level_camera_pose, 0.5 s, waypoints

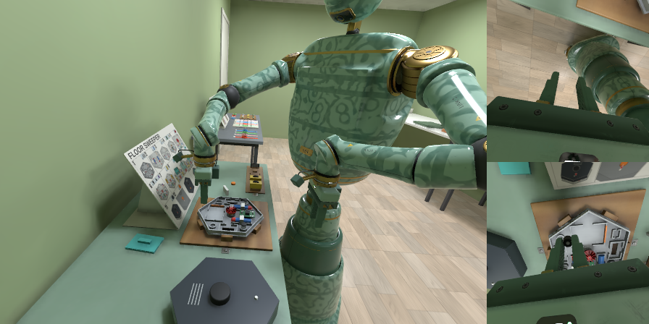R -103 392 623, -1 100 -1, -8 1 100, 14. L 238 390 538, 0 100 0, -1 0 100, 32. Base. Camera 512, 2 38 92, 100 -6 0
R474598406499600499492501600014 L560597384500600500499500600032 B500500500

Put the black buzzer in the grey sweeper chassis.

R474598406499600499492501600000 L559598384500600500499500600032 B480473577
